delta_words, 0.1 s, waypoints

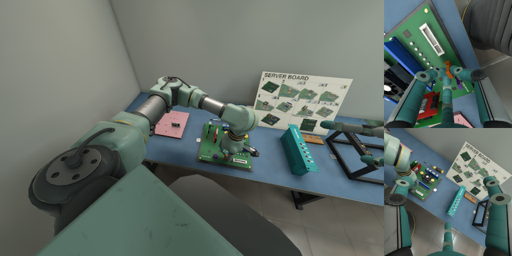R 367 205 182, -6 60 80, 99 11 -1, 142, tips 0 -82 147, 71 41 147, -71 41 147. L 161 525 300, -1 100 2, -20 1 -98, 1, tips 0 12 145, 4 -5 144, -5 -5 144. Base. Head 38 48. Camera 577, 0 75 67, 100 0 0

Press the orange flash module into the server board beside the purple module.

R right 0 L down 6 tipleft 1 open 45t500466474i464523458m535522461 B500500500 E496500
